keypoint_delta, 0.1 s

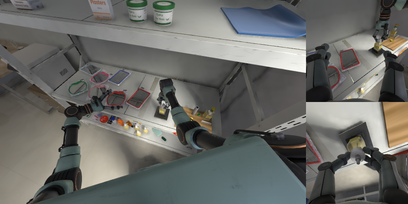R 83 699 473, 0 100 0, 78 0 -62, 26, tips 0 -22 145, 12 21 146, -12 22 146. L -255 552 423, 74 25 63, 61 14 -78, 126, tips 0 75 145, 12 -74 147, -12 -74 147. Base. Camera 833, 0 81 59, 100 0 0

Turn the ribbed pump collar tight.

R500500500521500498481500502t500510497i500492498m500493497 L500500500 B500500500
